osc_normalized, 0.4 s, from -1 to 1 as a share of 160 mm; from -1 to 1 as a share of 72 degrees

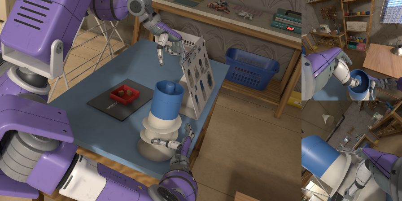R 577 80 116, -24 97 -2, 97 24 10, 96, tips 15 -36 106, 21 129 107, 4 129 109, -13 130 105. L 561 144 374, -1 -50 -87, -100 7 -3, 37, tips 15 -11 124, 16 -82 125, 6 -44 73, -10 -40 65. Base. Camera 37 -702 807, 42 75 -52, 91 -39 17

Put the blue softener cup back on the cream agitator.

[0.085, -0.350, 0.008, 0.000, 0.000, 0.000, -1.00, 0.000, 0.000, 0.000, 0.000, 0.000, 0.000, 0.000, 0.000, 0.000, 0.000, 0.000, 0.000, 0.005, 0.116, 0.280, 0.000, 0.000, 0.000, 0.23, 0.000, 0.000, 0.000, 0.000, 0.000, 0.000, 0.000, 0.000, 0.000, 0.000, 0.001, 0.006, 0.000, 0.000, 0.000]
